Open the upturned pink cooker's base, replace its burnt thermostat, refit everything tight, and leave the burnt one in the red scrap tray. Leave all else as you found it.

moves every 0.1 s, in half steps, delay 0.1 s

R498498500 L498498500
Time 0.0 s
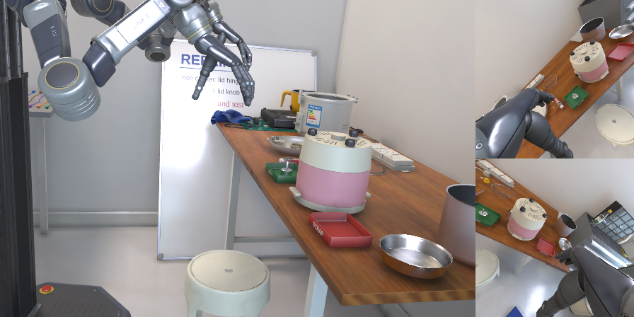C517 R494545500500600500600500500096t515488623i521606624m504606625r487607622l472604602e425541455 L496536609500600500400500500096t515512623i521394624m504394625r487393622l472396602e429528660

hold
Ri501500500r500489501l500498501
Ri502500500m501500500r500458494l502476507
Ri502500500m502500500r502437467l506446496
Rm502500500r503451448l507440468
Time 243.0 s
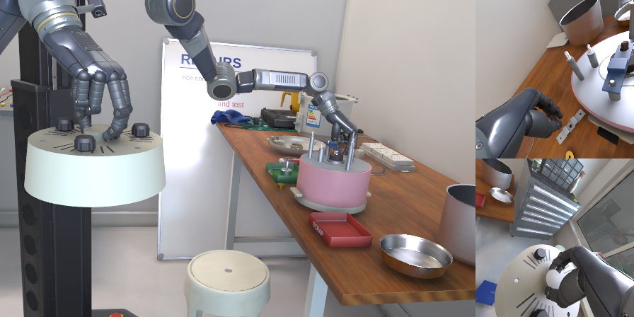C517 R453546406500600500589500454032t514523624i524569625m506571625r490543556l478542551e379553419 L591595589500600500406500534000t515459625i524447626m506448626r490460566l479461560e491547593

Lt501489496i499505498m499506497r500500497l500500497
L498496500t501487495i499506498m499507497r500500498l501500498
L498490500t501495497i499501499m500501498l501500499
L498478500t500508500i500492500m500491500r500500501l500500501
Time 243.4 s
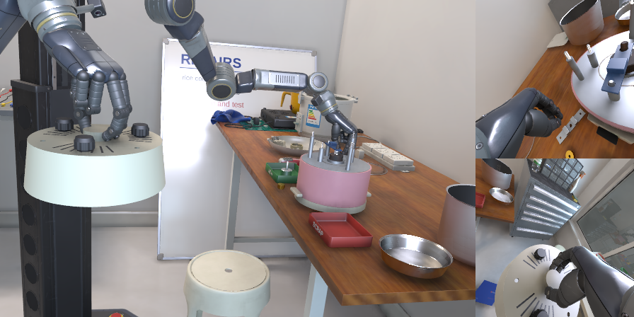C517 R453546406500600500589500454032t514523624i524569625m506571625r490543556l478542551e379553419 L591595589500600500406500534000t515456624i524449625m506449625r490460564l479461558e490547593

L498458498500498500500t500516501i501486501m500485501r500500502l500500502
L495438497500494500500t500516501i501487500m500486501
L490416489500486500500i500492500
L486402478500476500500
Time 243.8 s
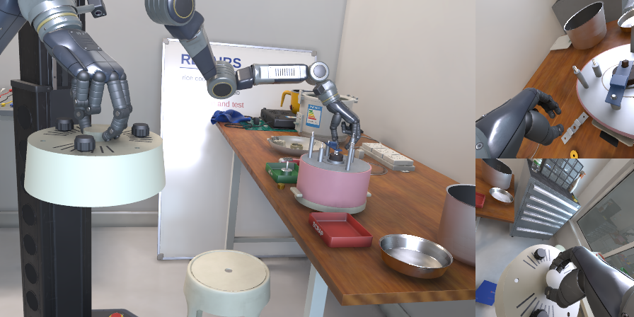C517 R453546406500600500589500454032t514523624i524569625m506571625r490543556l478542551e379553419 L590585589500600500405500531021t515471624i524435625m506435625r490460566l479461559e490546594

L477408457500468500500e495496507
L466426436500462500500
Rm501487496 L455454420498460500500
L451478408498460500500
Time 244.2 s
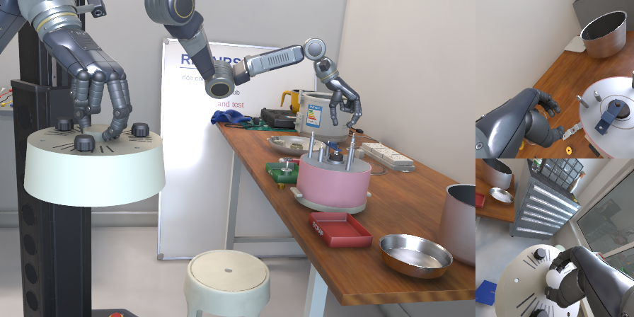C517 R453546406500600500589500454032t514523624i524569625m506571625r490543556l478542551e379553419 L585567578501600501400501506025t515473624i524434625m506433625r490460566l479461559e489546595

L454494410500464502500
L460502423500470502500e506518471
L475508453498480500500
L489510481
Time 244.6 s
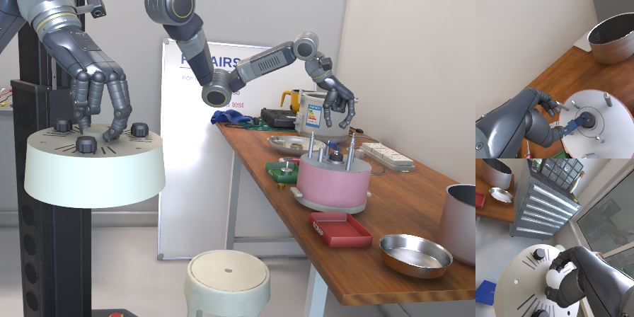C517 R453546406500600500589500454032t514523624i524569625m508571625r490543556l478542551e379553419 L576566560501600500402501482025t515473624i524434625m506433625r490460566l479461559e488552588

L495508497500498502500
L498504500
hold
Rt505528490 L498500500
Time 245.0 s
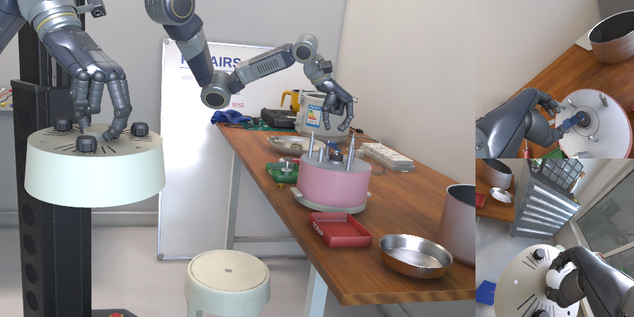C517 R453546406500600500589500454032t514523624i524569625m508571625r490543556l478542551e379553419 L575567559500600500402500479025t515473624i524434625m506433625r490460566l479461559e488553587

hold
hold
L498504500
L500512498500498500500
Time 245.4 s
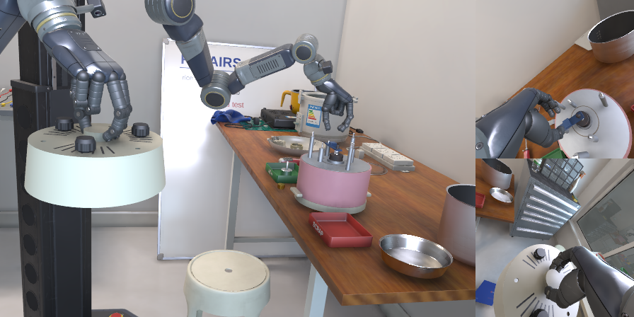C517 R453546406500600500589500454032t515524624i524570625m508571625r490543556l478542551e379553419 L575568559500600500402500479025t515473624i524434625m506433625r490460566l479461559e488553587

L500526498
L498540498
L498542500
L498532500500498498500
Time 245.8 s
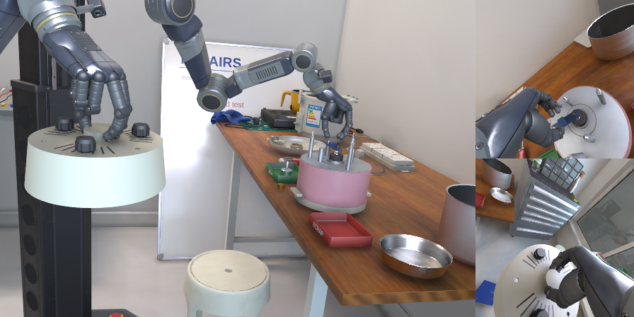C517 R453546406500600500589500454032t515524624i524570625m508571625r490543556l478542551e379553419 L576573559499600500402500479025t515473624i524434625m506433625r490460566l479461559e486555585

L498520502
L498512502
hold
L498500500
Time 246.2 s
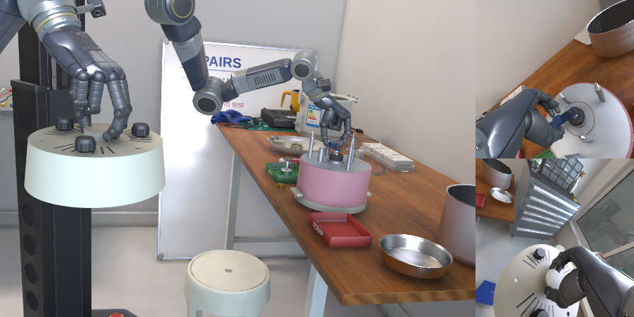C517 R453546406500600500589500454032t515524624i524570625m508571625r490543556l478542551e379553419 L576579559500600500403500478025t515473624i524434625m506433625r490460566l479461559e483557583

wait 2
Lt500495500i500504500m500505500
hold
Li500505500m500505500
Lt500496500i500505500m500505500
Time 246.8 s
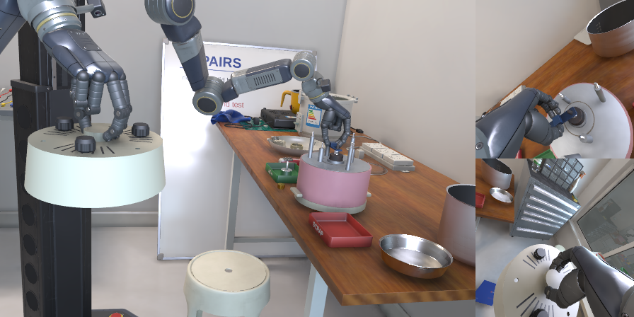C517 R453546406500600500589500454032t515524624i524570625m508571625r490543556l478542551e379553419 L576579559500600500403500478018t515470624i524436625m506437625r490460566l479461559e483557583

Lt500501500i500505500m500505500
Lt500498499i499501499m500501499
Lt500493498i499502499m500502498r500500499l500500499
Lt501487497i499503499m500504498r500500497l501500497
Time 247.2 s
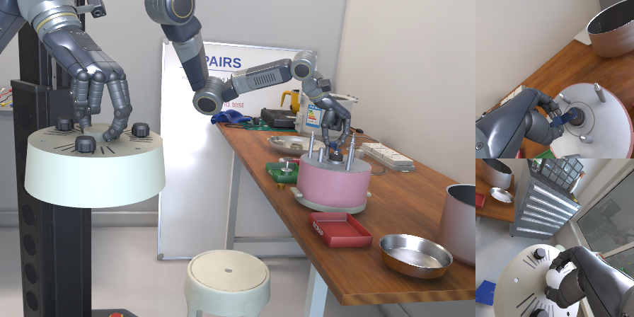C517 R453546406500600500589500454032t515524624i524570625m508571625r490543556l478542551e379553419 L576579559500600500403500478016t515470624i524439625m506439625r490460566l479461559e483557583

L496496501i499504499m500504498
Rt503527492m499486495 L498494500i499506498m500506498r500500497l501500497
L498488500i499507498r500500497
L498480500l500500498e510490511
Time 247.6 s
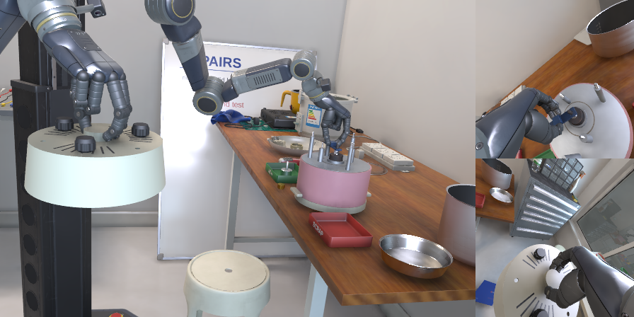C517 R453546406500600500589500454032t515524624i524570625m507571625r490543556l478542551e379553419 L576578559500600500403500478014t515468624i524439625m507439625r490460562l479461556e483557583

L498468500i499506498r500500497l500500498
L498454502
L504448489r500499497l500499498
L513450468
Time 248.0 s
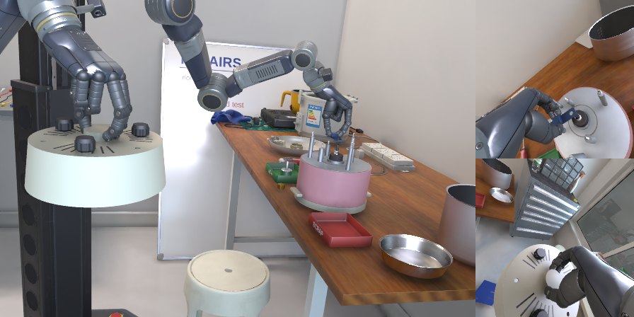C517 R453546406500600500589500454032t515523624i524570625m507571625r490543556l478542551e379553419 L576570559500600500403500478014t515468624i524439625m507439625r490460559l479461554e486555585

L528464443
L538484421500502500500r500499499l500499499e565466476
L545498410
L546500408
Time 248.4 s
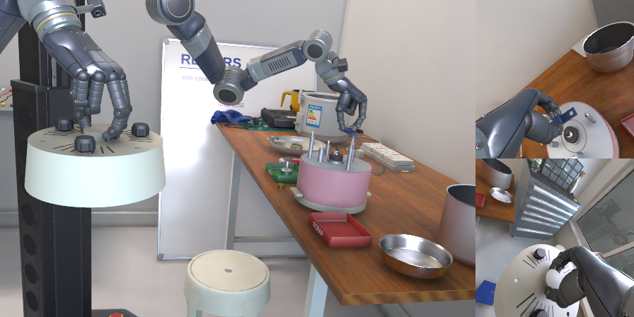C517 R453546406500600500589500454032t515523624i524570625m507571625r490543556l478542551e379553419 L583565544500600500402500479014t515468624i524439625m507439625r490459557l478459552e498548583

L544510408r500499499l500499499
L541524413
L537544423
L531564437498502498500e519494455
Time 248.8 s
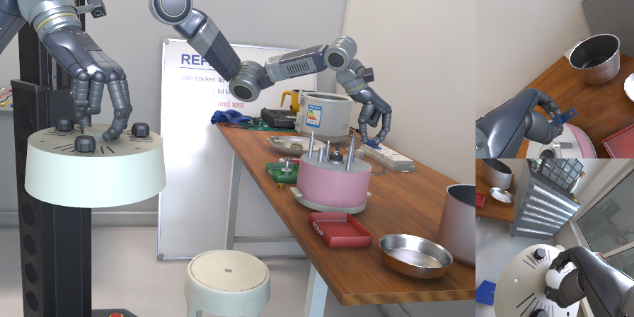C517 R453546406500600500589500454032t515523624i524570625m507571625r490543556l478542551e379553419 L593569525500600501402500479014t515468624i524439625m507439625r490458556l478458551e510543571

L523584452e507502465
L514594472
L507602483
L504604489
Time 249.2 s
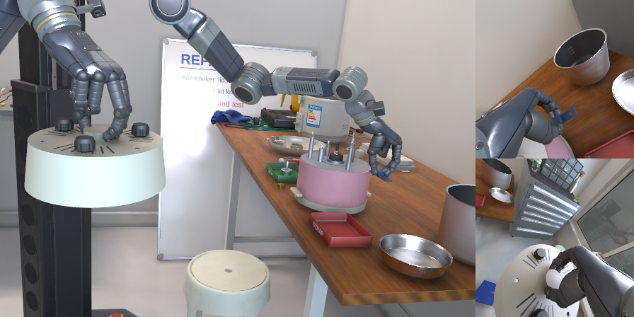C517 R453546406500600500589500454032t515523624i524570625m507571625r490543556l478542551e378553419 L598587515500600500402500479014t515468624i524439625m507439625r490458556l478458551e512543562

Rt503528491i498487497m499486495 L502602490
L503600491
L501588494
L500566500
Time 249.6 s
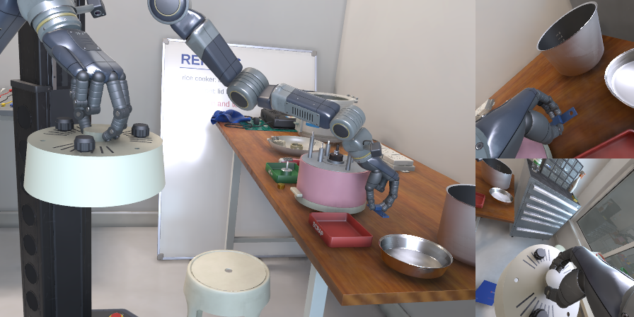C517 R453546406500600500589500454032t515524624i524570625m507571625r490543556l478542551e378553419 L599610512500600500402500479014t515468624i524439625m507439625r490458556l478458551e510546555

L498542502
L498524502
L498510502
L498504502
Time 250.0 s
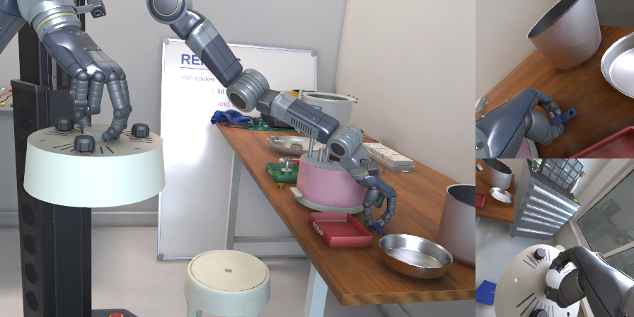C517 R453546406500600500589500454032t515524624i524570625m507571625r490543556l478542551e378553419 L599618512500600500402500479014t515468624i524439625m507439625r490458556l478458551e510547551

hold
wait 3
L498500502
Lt502489497i499505499m499506498r499499500
L498500502
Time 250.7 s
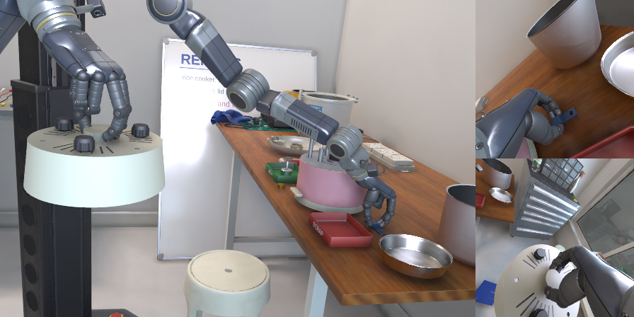C517 R453546406500600500589500454032t515524624i524570625m507571625r490543556l478542551e378553419 L600619512500600500402500479013t515468624i524439625m507439625r490458556l478458551e510547551

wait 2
Lt501494499i500503499m500503499
Lt500499500i500499500m501500500
Lt500501500i500498500m500498500
Lt500503500i500497500m500497500
Lt500504500i500496500m499496500
Lt500508500i500492500m500492500r500501502l500501501
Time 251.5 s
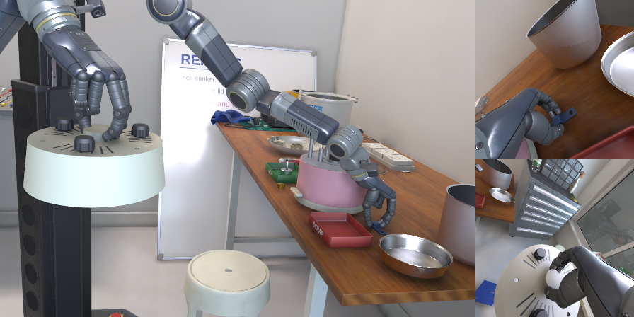C517 R453546406500600500589500454032t515524624i524570625m507571625r490543556l478542551e378553419 L600619512500600500402500479018t516470624i524437626m506437626r490457556l478458551e510547551

Lt500517500i500487500m500487500r500500504l500500503
Lt500517499r500501504l500501503
Lt499514499i500493500m500493500r501503504l501502506
Lt499502500i500496500m500496500r500502504
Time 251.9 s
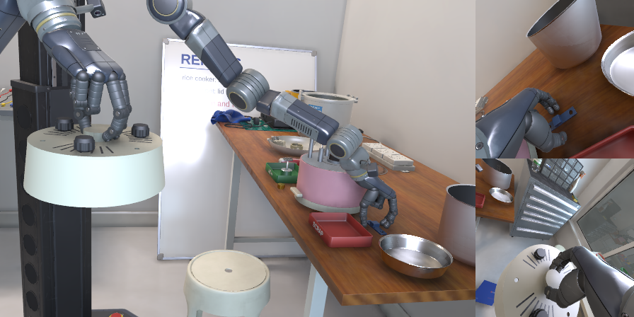C517 R453546406500600500589500454032t515524624i524570625m507571625r490543556l478542551e378553419 L599619512500600500402500479047t515486624i524424626m506425625r490458560l478459554e510547551

Lt500496501m500497500r500502503l500500503
Lr500500502l500500502
L498494502t500496500r500500502
L498488502i500501500r500499502l501501501e507494507
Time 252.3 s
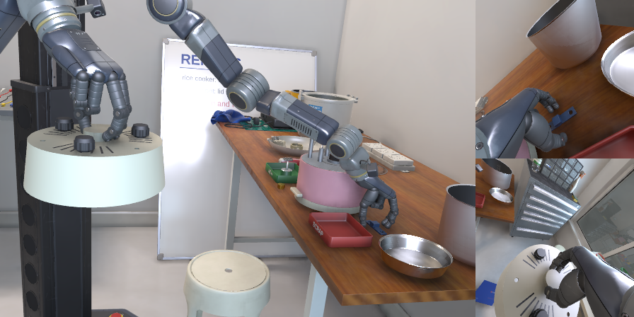C517 R453546406500600500589500454032t515524624i524570625m507571625r490543556l478542551e378553419 L599619512500600500402500479049t515485625i524422626m506422625r490461564l478460559e510547551

L498474502500502500500t500491499i500505499m500504499r500499500l501500499
L498454502t501485498i499508499m500508499r500500497l501500497
L497432505500508500500t500502500i500499500m500501500r500500501l500500501
L493412509500518500500i500497501
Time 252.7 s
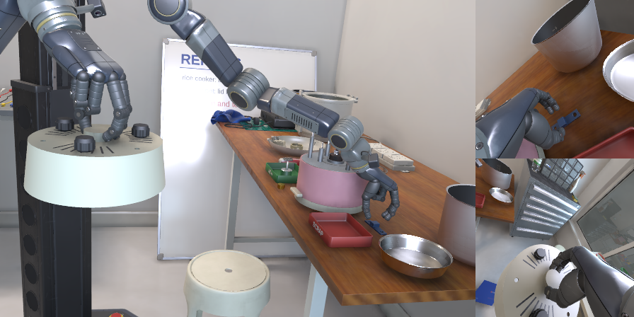C517 R453546406500600500589500454032t515524624i524570625m507571625r490543556l478542551e378553419 L599612513500600500402500481032t516474623i523427625m506427624r490460563l479461557e511546554

L492400511500524500500r500500502l500500502
L492398513500526500500i500499500e505486544
L490398516500530500500t500501500
L487398520500534502500
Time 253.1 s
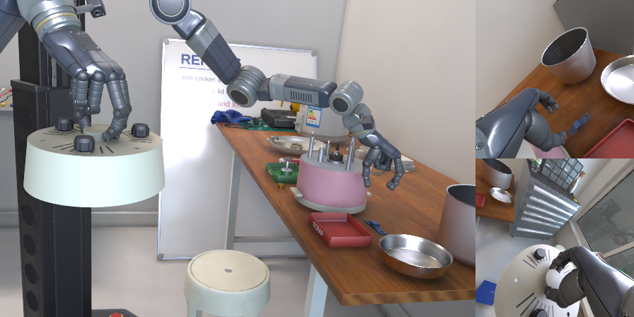C517 R453546406500600500589500454032t515524624i524570625m507571625r490543556l478542551e378553419 L598590515501600500400501499045t515483624i524423626m506424625r490460566l479461560e510545564

L483404531500538502500
L475412544500546500500
L463430560500556500500e482486568
L455452578500562502500
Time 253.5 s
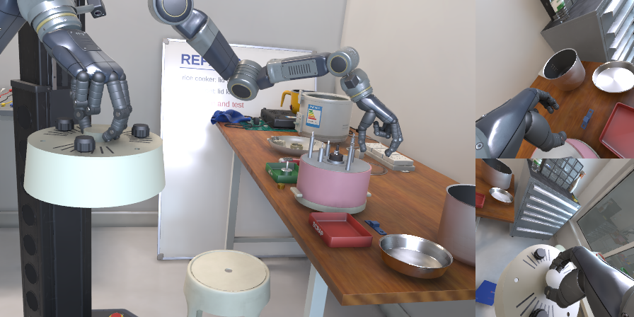C517 R453546406500600500589500455032t515524624i524570625m507571625r490543556l478542551e378553419 L593570523501600500405501531045t515483624i524423625m506424625r490460566l479461560e509542575

L451474587500564502500
L449490589498566500500
L450500585498562500500
L455504576498552502500
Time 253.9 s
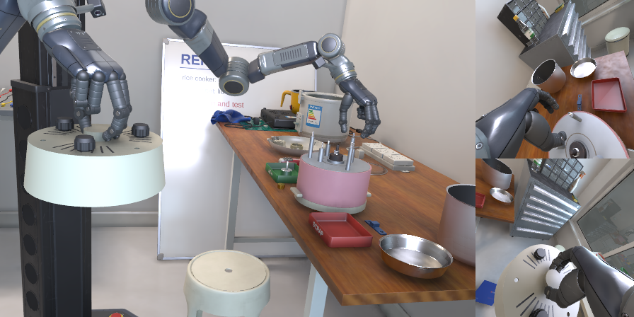C517 R453546406500600500589500454032t515524624i524570625m507571625r490543556l478542551e379553419 L583565541501600500430501571045t515483624i524423625m506424625r490460566l479461560e501542588

L468508556500538502500
L484512529500520502500
L493510509
Rt502527491 L496506503
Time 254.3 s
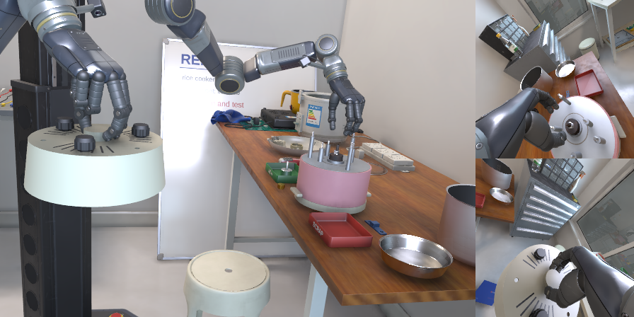C517 R453546406500600500589500454032t515524624i524570625m507571625r490543556l478542551e379553419 L577567550501600500449501586045t515483624i524423625m506424625r490460566l479461560e497542593

hold
hold
hold
hold
L498504500
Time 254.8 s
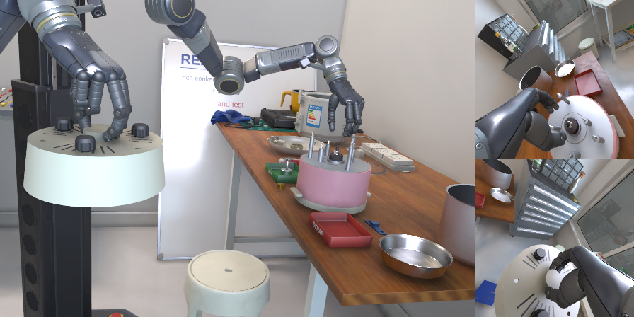C517 R453546406500600500589500454032t515524624i524570625m507571625r490543556l478542551e379553419 L577568551500600500448500586045t515483624i524423625m506424625r490460566l479461560e497542593

L498512500
L498528500e494504501
L498542502
L498552502
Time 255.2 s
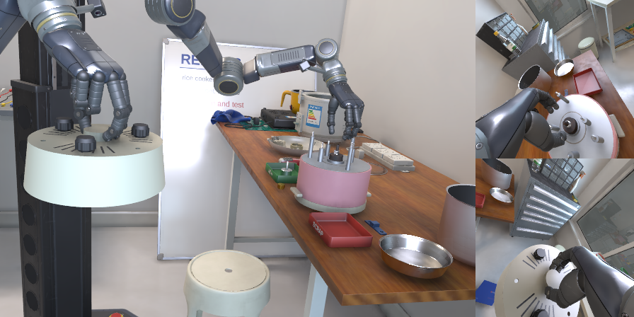C517 R453546406500600500589500454032t515524624i524570625m507571625r490543556l478542551e379553419 L577571550500600500449500586045t515483624i524423625m506424625r490460566l479461560e496543593

L498558500
L498550498500502500500
L498534500
L498520502
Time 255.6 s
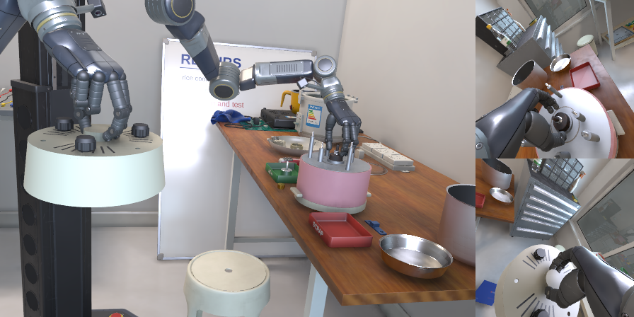C517 R453546406500600500589500454032t515524624i524570625m507571625r490543556l478542551e379553419 L577583551500600500449500586045t515483624i524423625m506424625r490460566l479461560e493547591

L496510501
hold
hold
hold
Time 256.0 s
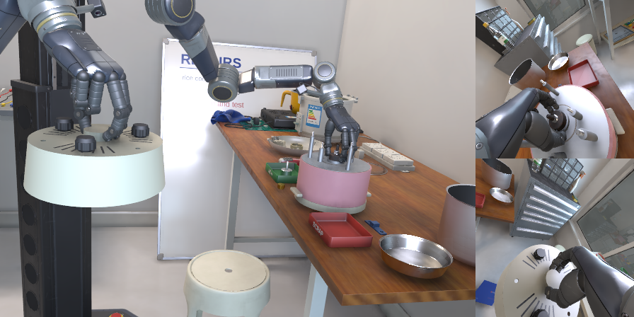C517 R453546406500600500589500454032t515524624i524570625m507571625r490543556l478542551e379553419 L577586551500600500449500586045t515483624i524423625m506424625r490460566l479461560e493548590

hold
hold
L500498500
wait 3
Lt500495500i500505500m500505500
hold
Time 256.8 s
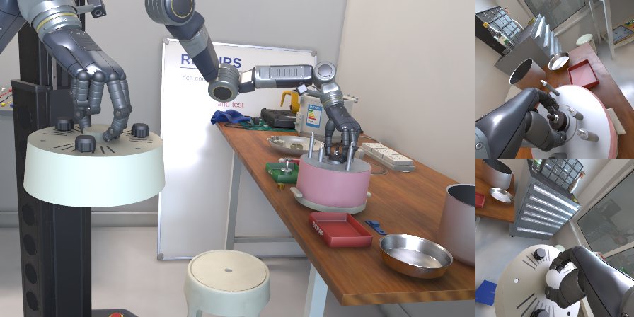C517 R453546406500600500589500454032t515524624i524570625m507571625r490543556l478542551e379553419 L577586551500600500449500586045t515483624i524423625m506424625r490460566l479461560e493547590

Lt500495500i500505500m500505500
Lt500496500i500505500m500505500
Lt500496500i500505500
Lt500501500i500505500m500499500
Lt500496499i500502499m500502499
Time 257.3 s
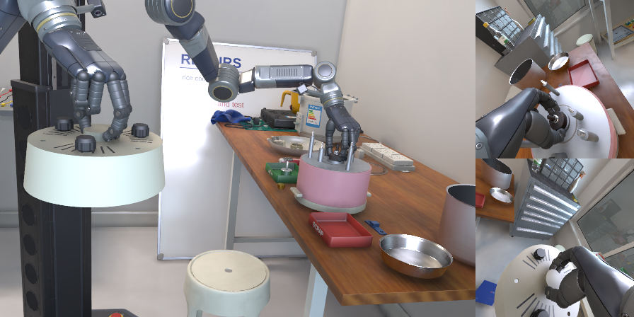C517 R453546406500600500589500454032t515524624i524570625m507571625r490543556l478542551e379553419 L577586551500600500449500586033t515478625i524430626m506430625r490460566l479461560e493547590

Lt501490498i499504499m500505499r500499498l500500497
Rt504527491m499485494 Lt501489498m500505499r500500497l501500497
Lr500500497
L496496501i500505498m500505498r500500497l501499497
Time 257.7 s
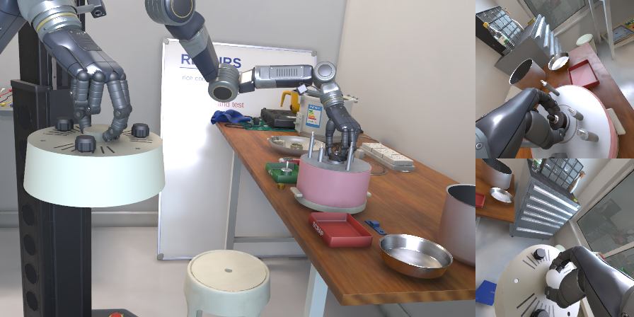C517 R453546406500600500589500454032t515524624i524570625m507571625r490543556l478542551e379553419 L577586551500600500449500586032t515477624i524431626m506430625r490460564l479461557e493547590

L498492500r500500497
L498484500i500505499r500500497l500500498
L498472500t501490498m500505499r500500497l500500498
L496458501
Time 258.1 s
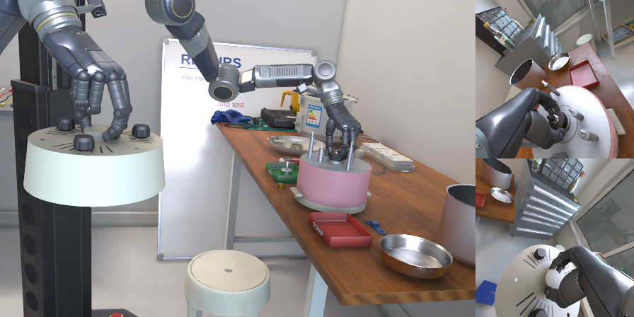C517 R453546406500600500589500454032t516524624i524570625m506571625r490543556l478542551e379553419 L577585551500600500449500586031t515477624i524431625m506430625r490460560l479460554e493547590

L498442500i499505499r500499498l500499498
L498434500t501489498i499506499r500499498e517474516
L498432500t501487497m500507498e517472516
L496440484t501486497i499507499r499499499l500499499e517478507
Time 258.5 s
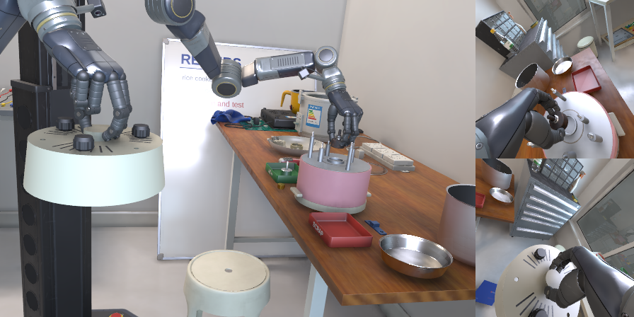C517 R453546406500600500589500454032t516524624i524570625m506571625r490543556l478542551e379553419 L577573551500600500449500586031t515477624i524431625m506430625r490459558l479459552e495543592

L493454453e521486495
L490472423i499507498r500499499
L487486403r500498499
Rt502527492m499486495 L486498395
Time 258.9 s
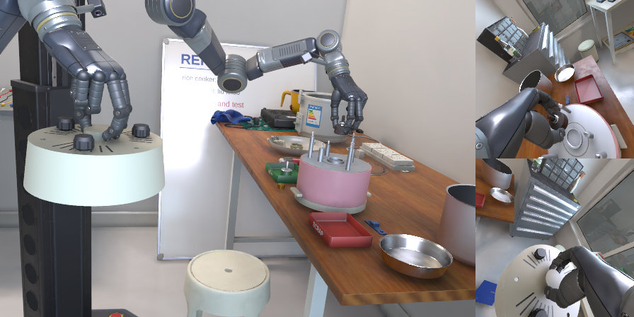C517 R453546406500600500589500454032t516524624i524570625m506571625r490543556l478542551e379553419 L576563541500600500449500586031t515477624i524431626m507430625r490458557l478458551e500540592

L485502393
L486512395e524502462
L487526401e520504460
L488546413e512514460
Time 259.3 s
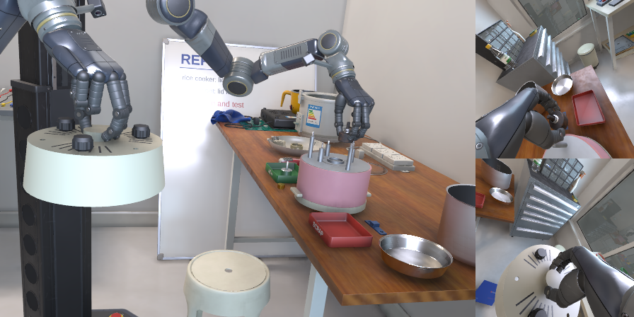C517 R453546406500600500589500454032t516524624i524570625m505571625r490543556l478542551e379553419 L574565518500600500449500586031t515477624i524431625m507430625r490457556l478458551e505541584

L491568429e500524462
L492586449e489528467
Rt501527491 L495596468
L495600481
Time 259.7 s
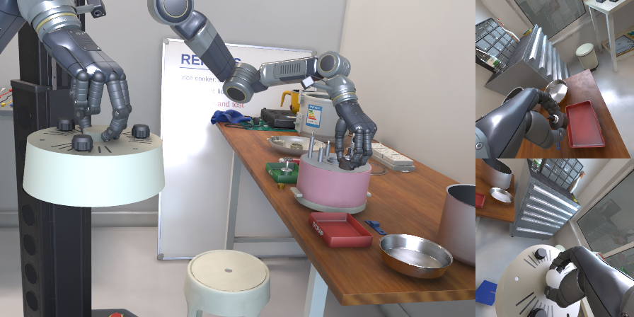C517 R453546406500600500589500454032t516524624i524570625m505571625r490543556l478542551e379553419 L572579502499600500449499586031t515477624i524431625m507430625r490457556l478458551e506546575

L496602484500502498500
L496590490
L497566494
L498542498
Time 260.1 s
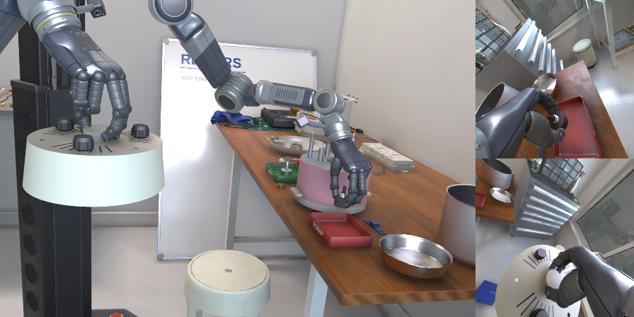C517 R453546406500600500589500454032t515524624i524570625m505571625r490543556l478542551e378553419 L572601498500600500450500587031t515477624i524431625m507430625r490457556l478458551e501552570

L498524500
L498510502
L498502502
hold
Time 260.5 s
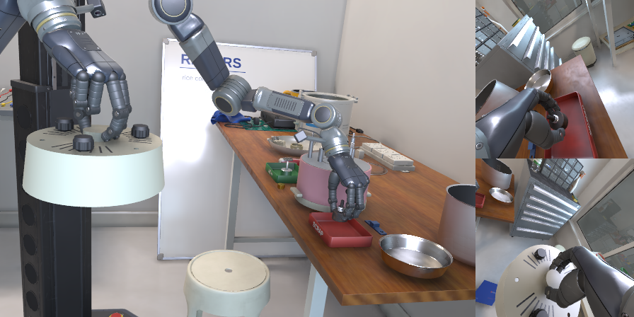C517 R453546406500600500589500454032t515524624i524570625m505571625r490543556l478542551e378553419 L572607497500600500450500587031t515477624i524431625m507430625r490457556l478458551e500553569

hold
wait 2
L498506500e506496501
L500516498t502486497
L502528498
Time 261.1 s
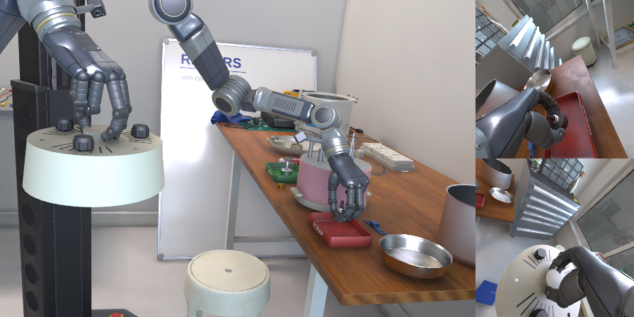C517 R453546406500600500589500454032t515524624i524570625m505571625r490543556l478542551e379553419 L572608497500600500450500587031t515477624i524431625m507430625r490457556l478458551e500553569

L501536496
L500530498
L498516500
L498506500
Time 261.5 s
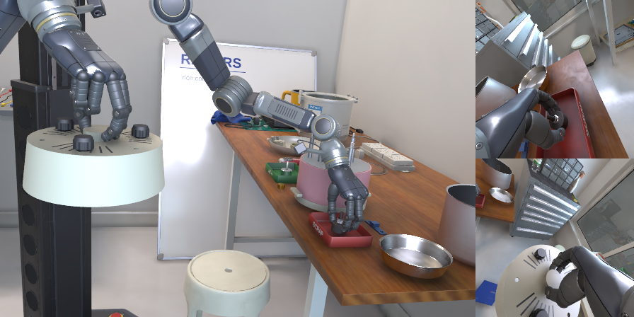C517 R453546406500600500589500454032t515524624i524570625m505571625r490543556l478542551e379553419 L573615497500600500450500587031t516477624i524431625m507431625r490457556l478458551e500554567

L498502500
hold
Rt501526491m501486495
hold
